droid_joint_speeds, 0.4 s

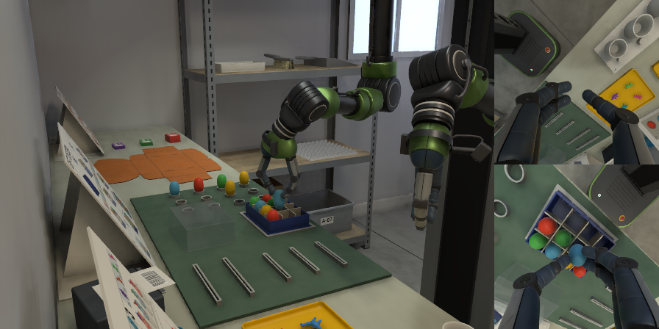R joints -24 -11 110 -37 -84 -112, 415 -146 895, 0 0 -100, -70 71 0, 16, tips 0 -17 145, 12 16 146, -12 16 147. L joints 6 -19 131 -21 -78 -148, 379 290 981, 0 0 -100, 77 64 0, 16, tips 0 17 146, 12 -16 146, -12 -16 146. Torso joints 736. Base. Camera 905 803 1266, -38 -88 -27, -92 40 -2

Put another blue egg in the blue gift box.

[0.00, 0.00, -0.15, -0.01, 0.12, 0.09, 0.99, 0.000, -0.008, 0.002, 0.000, 0.006, 0.002, 0.000, 0.006, 0.002, 0.00, 0.00, 0.00, 0.00, 0.00, 0.00, 0.88, 0.000, 0.000, 0.000, 0.000, 0.000, 0.000, 0.000, 0.000, 0.000, 0.000, 0.000, 0.000, 0.000]
